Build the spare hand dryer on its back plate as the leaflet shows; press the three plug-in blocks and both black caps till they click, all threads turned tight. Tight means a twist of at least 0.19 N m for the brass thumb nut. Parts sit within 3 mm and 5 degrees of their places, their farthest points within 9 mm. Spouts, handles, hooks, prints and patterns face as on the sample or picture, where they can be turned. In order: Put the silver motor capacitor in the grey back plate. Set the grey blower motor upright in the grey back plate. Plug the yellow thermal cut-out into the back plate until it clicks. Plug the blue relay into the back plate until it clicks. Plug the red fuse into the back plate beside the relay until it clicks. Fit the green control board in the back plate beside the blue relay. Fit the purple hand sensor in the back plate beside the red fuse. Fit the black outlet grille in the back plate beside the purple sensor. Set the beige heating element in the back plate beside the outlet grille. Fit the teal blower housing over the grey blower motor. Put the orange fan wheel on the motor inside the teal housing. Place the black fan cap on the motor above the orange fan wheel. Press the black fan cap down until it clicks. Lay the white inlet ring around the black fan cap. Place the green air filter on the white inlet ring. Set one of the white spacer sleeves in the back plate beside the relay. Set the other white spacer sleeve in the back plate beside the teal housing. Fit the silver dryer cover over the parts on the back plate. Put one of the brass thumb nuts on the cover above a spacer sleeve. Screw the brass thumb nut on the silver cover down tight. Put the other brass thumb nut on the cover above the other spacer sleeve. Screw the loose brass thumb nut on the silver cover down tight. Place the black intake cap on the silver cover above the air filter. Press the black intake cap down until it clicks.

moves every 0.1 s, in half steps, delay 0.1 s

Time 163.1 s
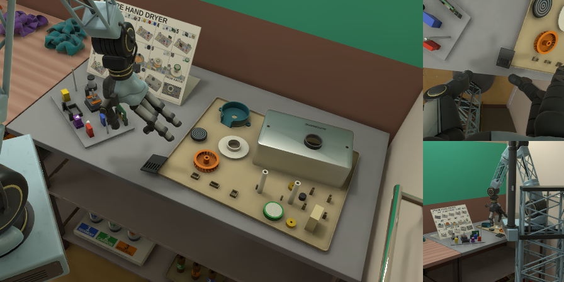C546 R461704460512599494594487469072t500446676i530625657m500542672r470625657e424539407

R545578470499520496500t500504500i500499501m500493498r500498502
R529584479499512496500t500499501i500499500m500500499r500500501
R512574490t500502497m500501500
R504556495501502498500t500508497i500499501m500494499r500498502
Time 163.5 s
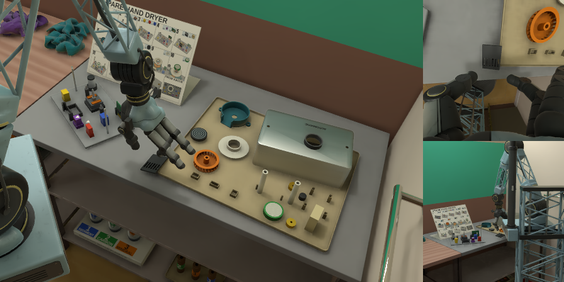C546 R471719453513599492588485455062t500453674i530624658m500538670r470624657e431546419

R500530500t500515496i500498502m500484496r500495504
Rt500500497i500505496m500502500r500501499
hold
hold
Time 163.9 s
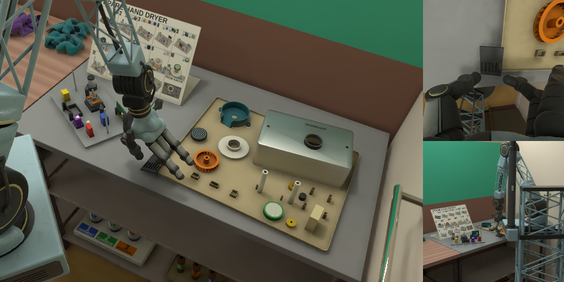C546 R471727452514599492587484454044t500463670i530621661m500530668r470621660e433551426

R498518499i500503497
R494536498500498500500t500499500
R496546499i500503497
R498540499
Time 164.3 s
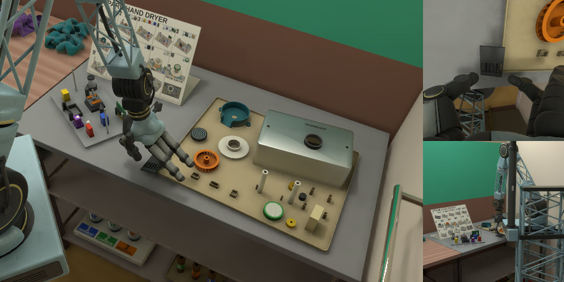C546 R471730452514599492588484454060t500457668i530622659m500541670r470624657e434553429

R500524500
hold
R501504498
Rm500500501
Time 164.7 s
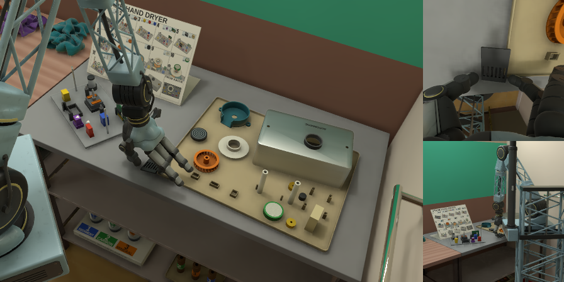C546 R470735452514599493588484455061t500457668i530622659m500541670r470624657e435556434

Rt500499501
R501508498
R501510498t500498501
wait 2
R501514498t500503495i500503498m500496495
R501520498t500505492m500495492
